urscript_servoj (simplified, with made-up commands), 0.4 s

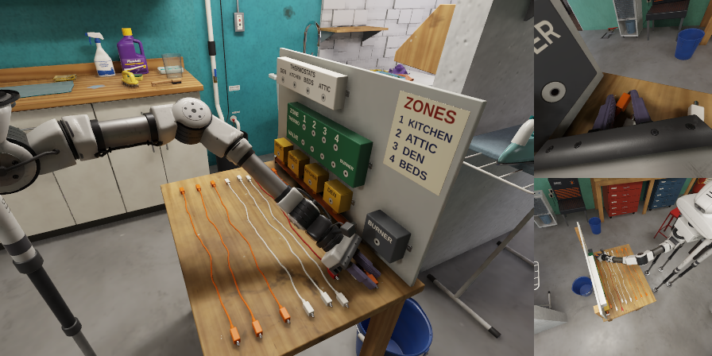R joints -16 92 130 73 116 -8 -37, 914 -291 16, 47 -72 -51, -84 -54 -3, 28. Torso joints 607. Base. Camera 494 -615 585, 34 78 -52, 91 -40 0
servoj([-0.2773, 1.6106, 2.2700, 1.2662, 2.0236, -0.1405, -0.6524])
rq_move(191)
set_torso([0.607])
set_base([0.000, 0.000, 0.0000])

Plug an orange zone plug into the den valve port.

servoj([-0.1225, 1.7447, 2.5660, 1.1594, 2.2917, -0.4700, -1.0517])
rq_move(195)
set_base([0.000, 0.000, 0.0003])
